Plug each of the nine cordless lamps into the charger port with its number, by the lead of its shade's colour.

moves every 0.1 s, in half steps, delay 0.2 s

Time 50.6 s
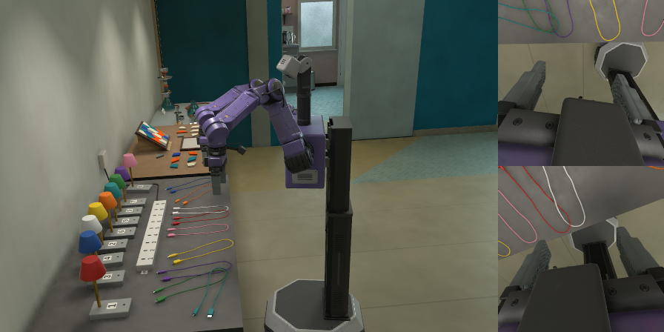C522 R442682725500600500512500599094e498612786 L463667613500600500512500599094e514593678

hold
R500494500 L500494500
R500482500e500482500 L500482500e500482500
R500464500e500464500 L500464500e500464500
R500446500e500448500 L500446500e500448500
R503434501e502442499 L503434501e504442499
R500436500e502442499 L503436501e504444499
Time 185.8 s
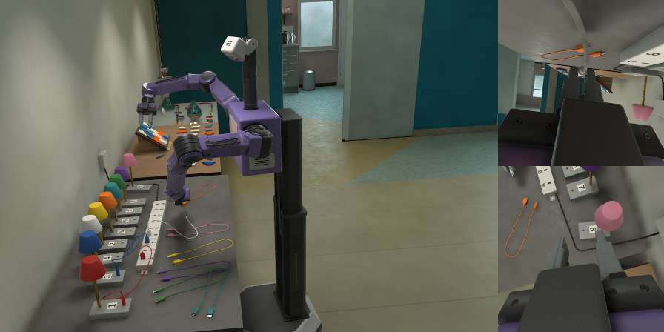C522 R352659801493577436400495505040e439606824 L409720711496559581400496498010e437627615

L500500500500500500500
L500500500
hold
R500500500496500499500 L499486498499502503500
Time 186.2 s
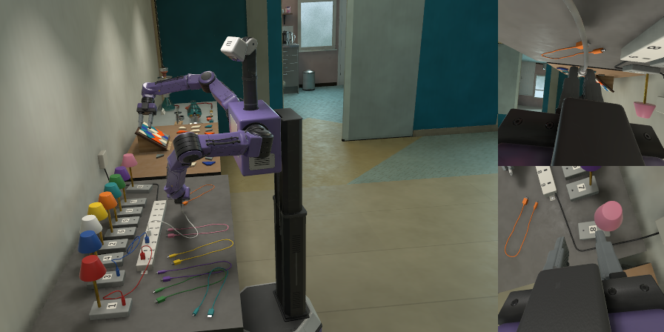C522 R352659801493577436400495505040e439606824 L409720711495559581400495498010e438627615

R501498497489500499500 L498462494497508510500
R501498496483500500500 L497434491493518517500
R502496495479500501500 L495416485491526524500
R501496497481500500500 L492414482489530529500
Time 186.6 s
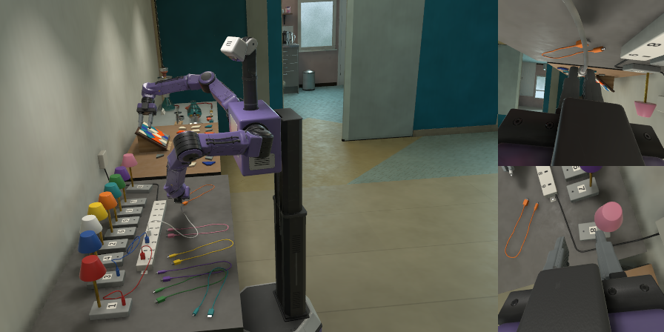C522 R352659801493575434400496505040e438608824 L409717710496559580400492501010e438622615

L489420474488532532500
L486430465488534532500
L482438455488534532500
L479446446488534532500
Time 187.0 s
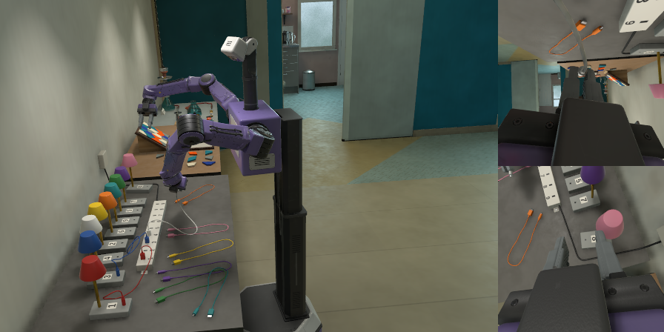C522 R353658800493568427400496505040e438610825 L407704708498563578404478515010e442609617

L476452438488532534500
L473460429488532534500
L468466420486532534500
L465472411486532534500
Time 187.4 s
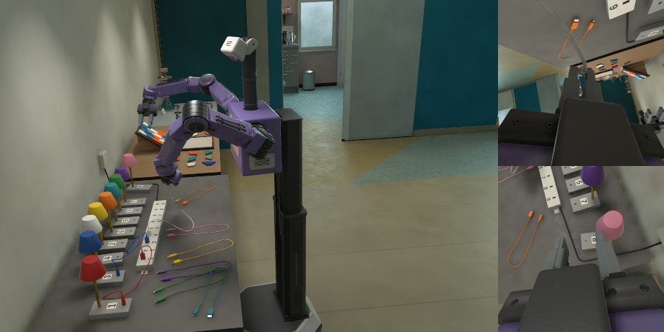C522 R352658800493568427400496505040e438610825 L404695700500568573414463535010e447599617

L461476406486532534500
L459480400486532534500
L455484395486532534500
L452488392486532534500
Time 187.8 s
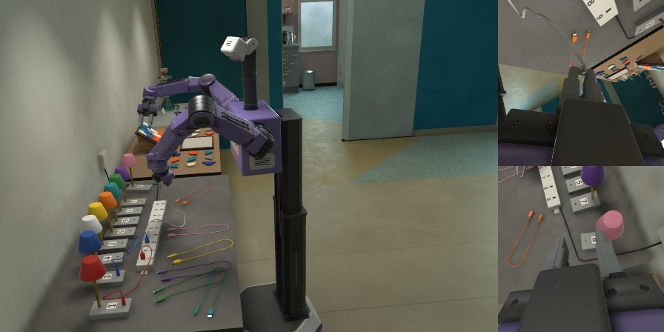C522 R352658800493568427400496505040e438610825 L399690686499573568431450552010e453595614

L451492390486530534500
L449494389486530534500
L449498389486530534500
L449500391486532534500
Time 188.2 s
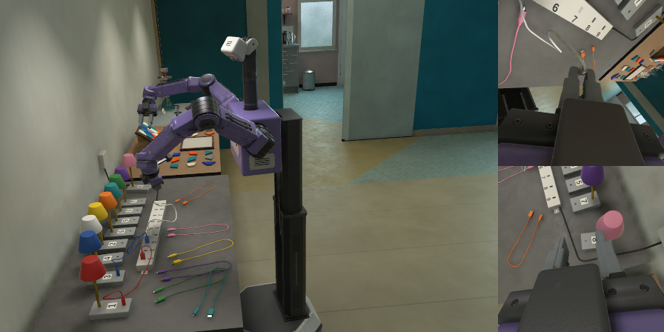C522 R352658800493568427400496505040e438610825 L390687666496578562455443569010e457596607

L451502394486532534500
L449506397486532534500
L450508403486532534500
L451512409488530532500
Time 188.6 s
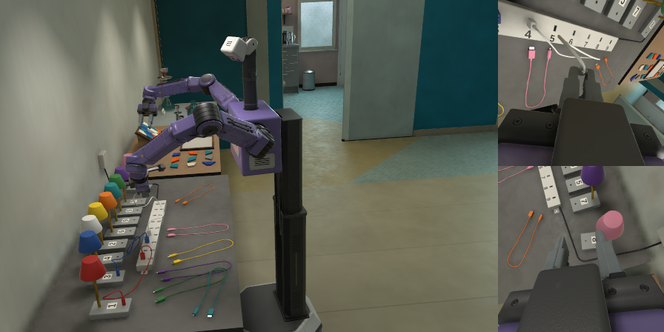C522 R352658800493568427400496505040e438610825 L383687650491581558477441578010e458600603

L455514414486530532500
L457516420486530534500
L460520427486532534500
L463524435486532534500
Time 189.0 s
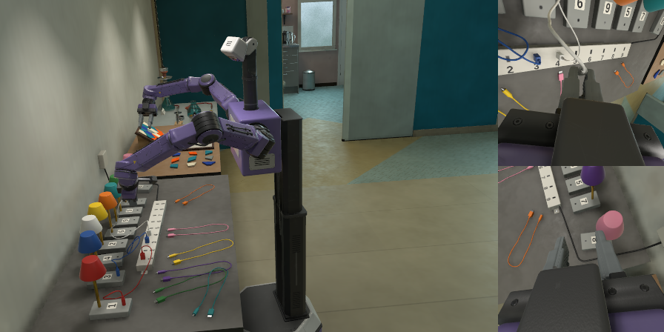C522 R352658800493568427400496505040e438610825 L374689635486583555502445584010e457606600

L466528440486532532500
L469530447484532533500
L473532452484532533500
L475534460484532533500
